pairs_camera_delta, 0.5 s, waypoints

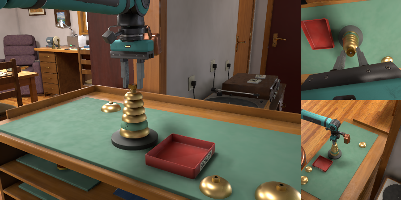R -49 -46 718, 1 96 28, -92 -10 38, 33. Camera 341, -1 -96 -28

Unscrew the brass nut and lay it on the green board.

position x=+0 y=-1 z=+0 rotation rx=+0.6 ry=+70.4 rz=+20.5
